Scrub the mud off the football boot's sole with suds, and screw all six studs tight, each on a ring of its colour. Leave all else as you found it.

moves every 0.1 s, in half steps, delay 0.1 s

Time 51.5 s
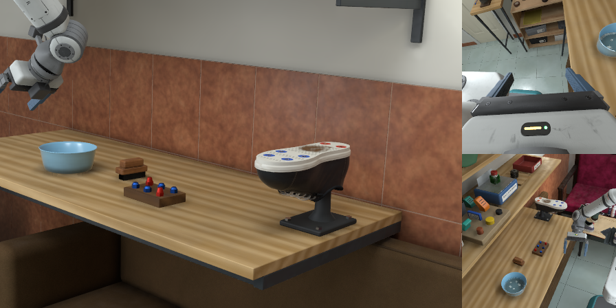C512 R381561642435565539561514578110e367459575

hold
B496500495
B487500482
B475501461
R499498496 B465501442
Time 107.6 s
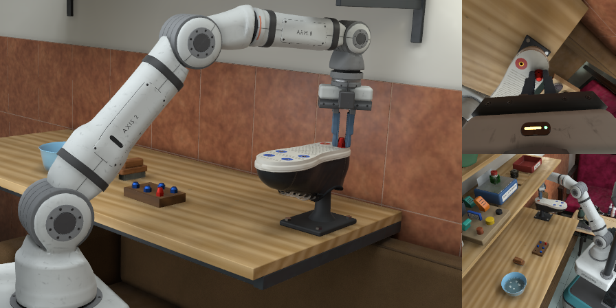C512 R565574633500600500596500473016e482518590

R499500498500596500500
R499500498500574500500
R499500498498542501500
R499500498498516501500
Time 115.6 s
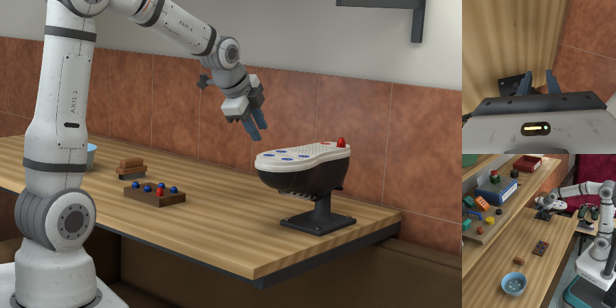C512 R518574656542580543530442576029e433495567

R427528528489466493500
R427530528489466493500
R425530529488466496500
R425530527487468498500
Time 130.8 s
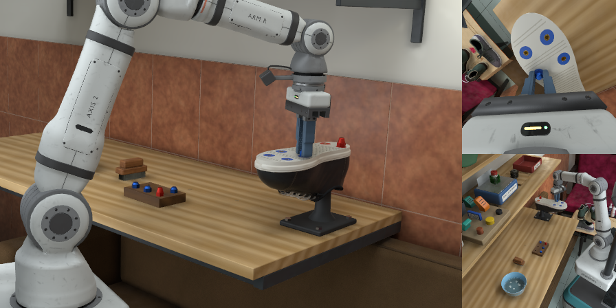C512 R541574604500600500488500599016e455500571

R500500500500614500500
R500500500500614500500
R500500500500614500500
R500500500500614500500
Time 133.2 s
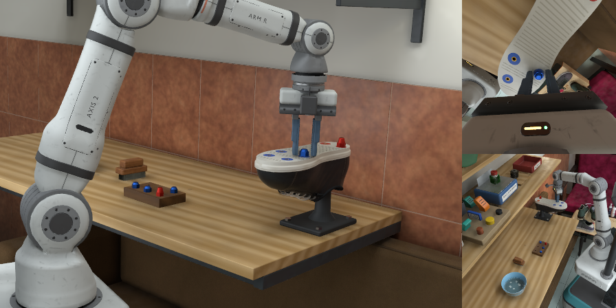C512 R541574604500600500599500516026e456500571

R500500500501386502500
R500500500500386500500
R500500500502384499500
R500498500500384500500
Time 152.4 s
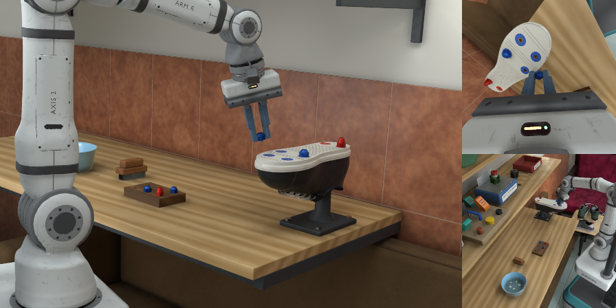C512 R523567605519598510404521481016e429495561

R558512441480482528500
R540518455484482527500
R519518475489480518500
R508514491496480508500
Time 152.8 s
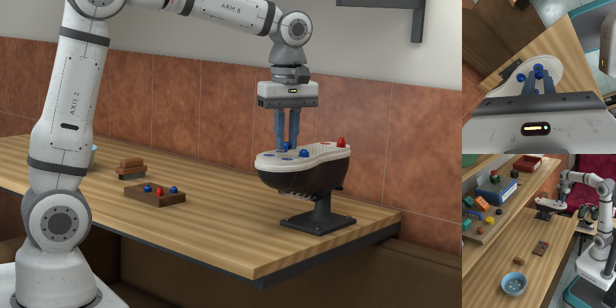C512 R532570595500600500406500466016e445497566

R499508498500484500500
R500504500
R500500500500498500500
hold
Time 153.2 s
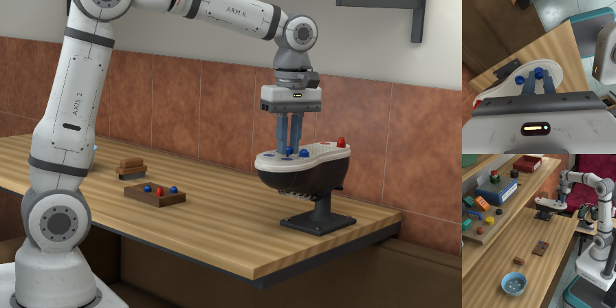C512 R532571595500600500409500459016e445497566

R500500500
hold
hold
R501504502
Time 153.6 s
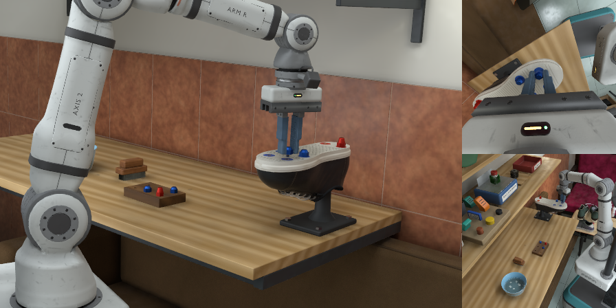C512 R532571595500600500409500459016e445497566

R501508502
R501510502
R500512500500506500500
R498508501500542500500
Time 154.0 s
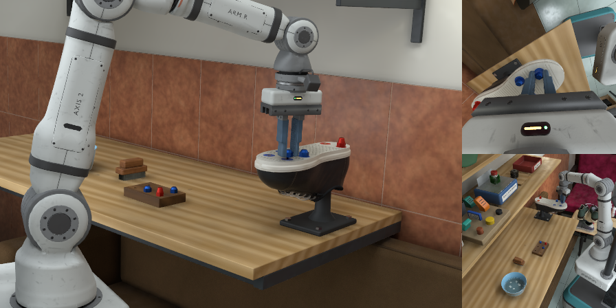C512 R532573596500600500408500461016e446497566

R500508500500584500500
R502504499498604501500
R502502499498608501500
R502502499500608500500
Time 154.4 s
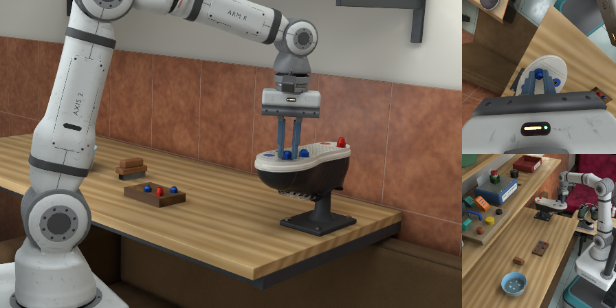C512 R532573596500600500404500527016e446497566

R502502499500608500500
R500502500500608500500
R500502500500608500500
R500502500498610501500
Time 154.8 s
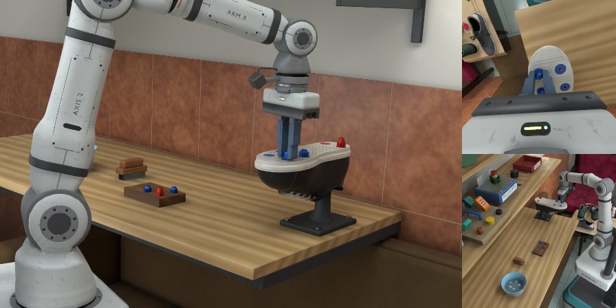C512 R532573596500600500450500587016e445497566

R500502500498610501500
R500502500500608500500
R500502500500608500500
R500502500500608500500
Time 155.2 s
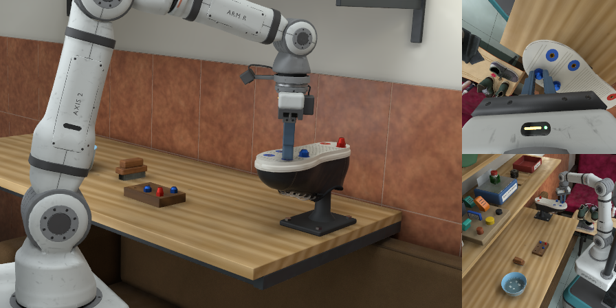C512 R532573595500600500526500597016e446497566

R500502500500608500500
R500502500500608500500
R500502500500610500500
R500502500500610500500
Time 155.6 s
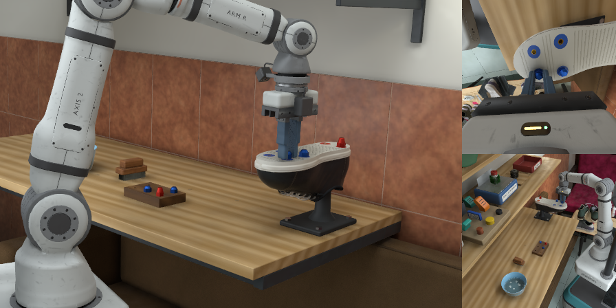C512 R532573595500600500587500550016e446497566

R500502500500608500500
R500502500500608500500
R500502500500608500500
R500502500500608500500
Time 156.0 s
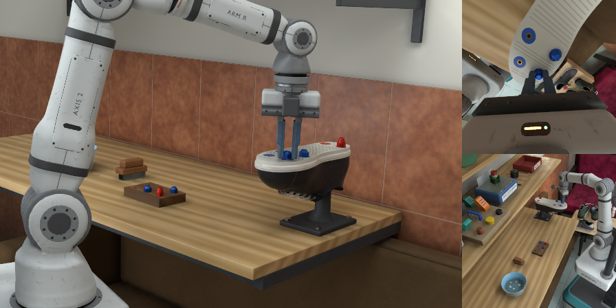C512 R532574595500600500597500474016e446497566

R502502499500606500500
R502502499500592500500
R502502499500572500500
R502502499500542500500
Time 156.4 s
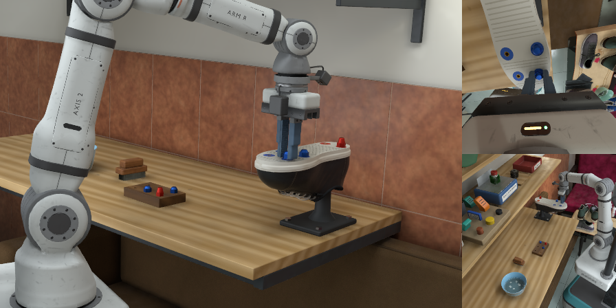C512 R532574595500600500561500421016e446497566

hold
hold
hold
R502500499500484500510
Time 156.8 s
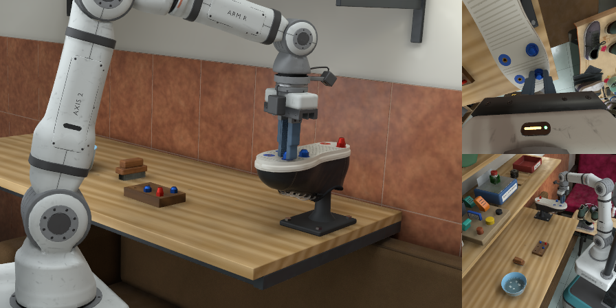C512 R532574595500600500555500417016e446497566

R500500500500462500500
R500500500500430500500
R500498500500402500500
R500498500502388499500
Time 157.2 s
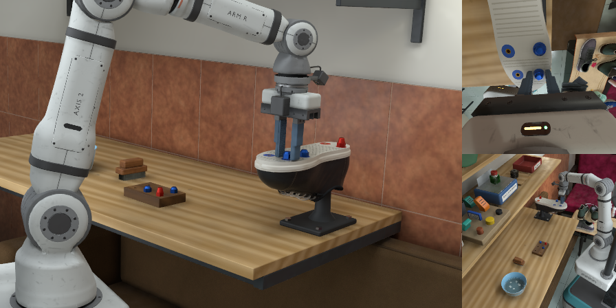C512 R532574595500600500587500451026e446497566

R500500500502386499500
R500500500500386500500
R500500500500386500500
R500500500500386500500
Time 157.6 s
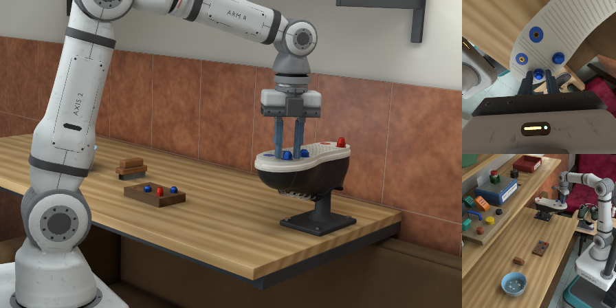C512 R532574596500600500595500531026e446497566

R499498498500386500500
R500498500500384500500
R500500500500384500500
R500500500500386500500
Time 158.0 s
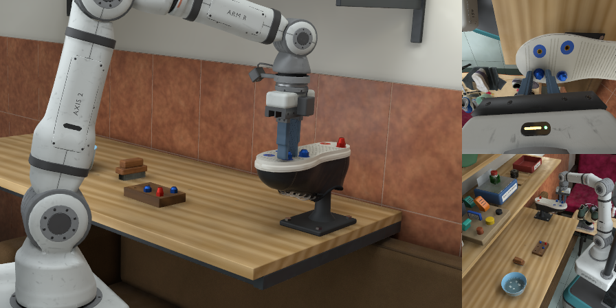C512 R532573595500600500540500592026e446497566

R500500500500386500500
R500500500500386500500
R500500500500386500500
R500500500500386500500
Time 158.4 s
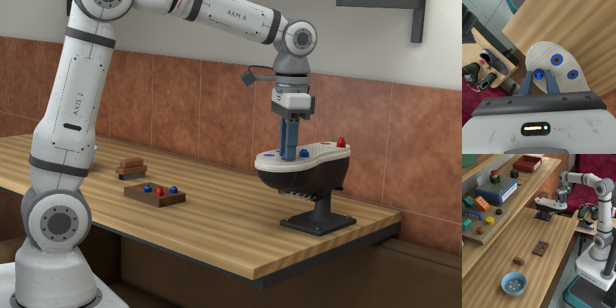C512 R532574595500600500459500591026e445497566

R500500500500386500500
R500500500500386500500
R500500500500384500500
R500500500500384500500
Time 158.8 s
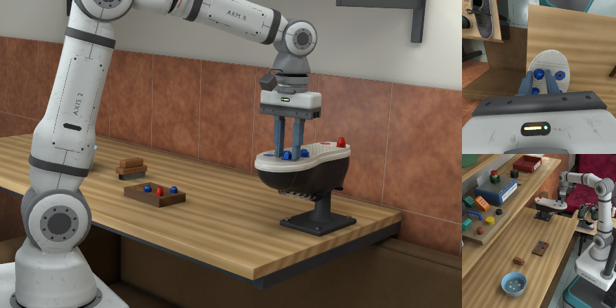C512 R532574596500600500405500531026e446497566

R500500500500386500500
R500500500500386500500
R500498500500386500500
R500498500500386500500
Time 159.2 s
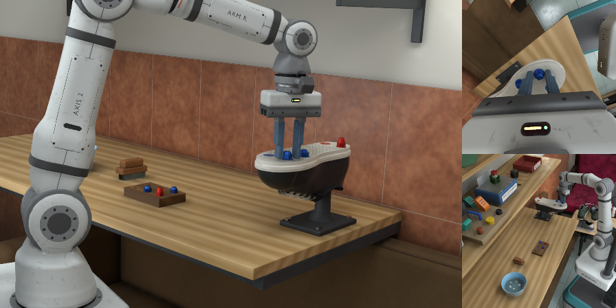C512 R532574596500600500413500450026e446497566

R500500500500392500474
R500500500500422500500
hold
R500500500500530500500
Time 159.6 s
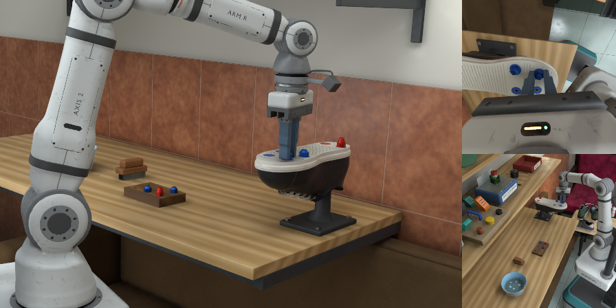C512 R532574595500600500452500412016e446497566

R500500500500582500500
R500500500500608500500
R500500500500614500500
R500500500500616500500
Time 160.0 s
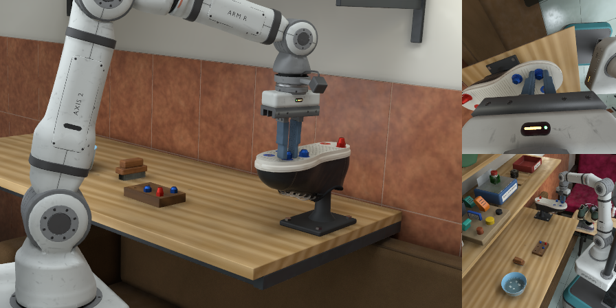C512 R532574595500600500407500463016e446497566

R500500500500614500500
R500500500500614500500
R500500500500614500500
R500500500500614500500
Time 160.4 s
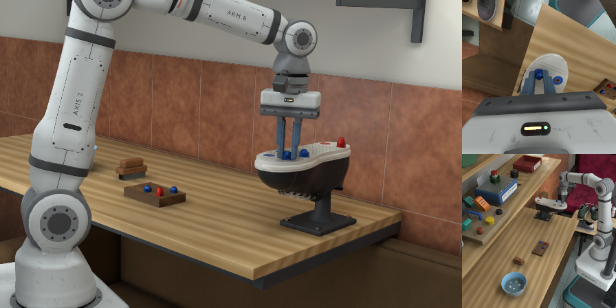C512 R532574595500600500410500544016e445497566

R500500500500614500500
R500500500500614500500
R500500500501614502500
R500500500501614502500
